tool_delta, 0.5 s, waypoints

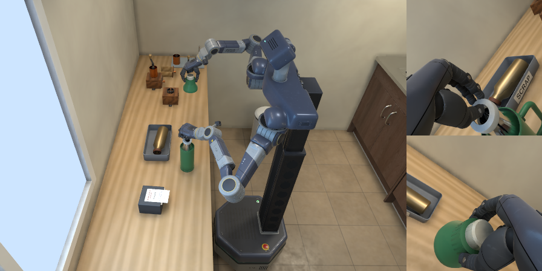R -41 983 1554, 0 100 0, -100 0 7, 50, tips 15 15 124, 24 80 126, 6 80 126, -10 43 56, -22 42 51. L -59 1116 1207, -31 91 27, 72 41 -57, 4, tips 14 -36 124, 24 -56 126, 6 -56 126, -10 -41 61, -22 -40 55. Base. Camera 1346, 2 67 74, 100 -3 0

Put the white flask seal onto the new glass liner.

R500500500500500500486t503541486i498477496m501479495r500500500l500500500 L499496513471500500496t501495499i499503499m500503499r500500500l500500500 B500500500
